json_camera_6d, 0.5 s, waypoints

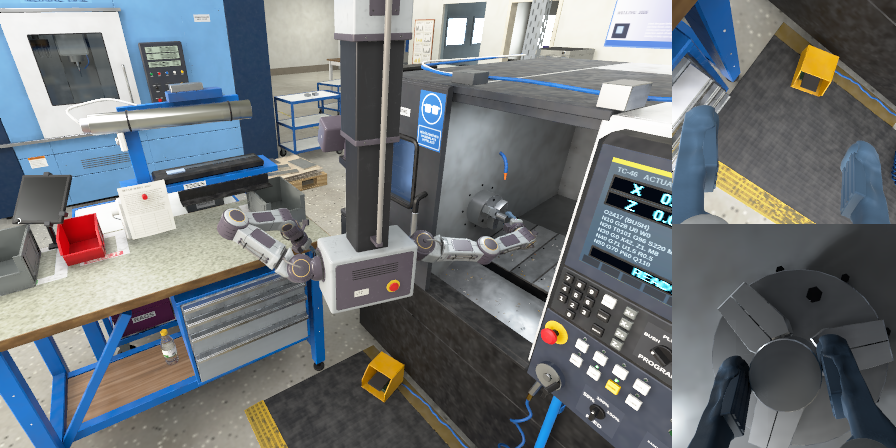R 778 -20 1723, -1 -47 88, 2 88 47, 39. L -111 116 1588, 34 56 75, 81 23 -54, 72. Base. Camera 892, -2 -88 -47
{"right": {"position": [0.778, -0.020, 1.723], "rotation": [1.000, -0.022, 0.002, 0.018, 0.885, 0.466], "gripper": 0.039}, "left": {"position": [-0.111, 0.116, 1.588], "rotation": [0.477, -0.794, 0.378, 0.809, 0.227, -0.543], "gripper": 0.072}, "base": [0.000, 0.000, 0.000]}

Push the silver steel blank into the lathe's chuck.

{"right": {"position": [0.774, -0.026, 1.731], "rotation": [1.000, -0.022, 0.002, 0.018, 0.880, 0.474], "gripper": 0.030}, "left": {"position": [-0.111, 0.116, 1.589], "rotation": [0.476, -0.794, 0.378, 0.809, 0.227, -0.543], "gripper": 0.072}, "base": [0.000, 0.000, 0.000]}
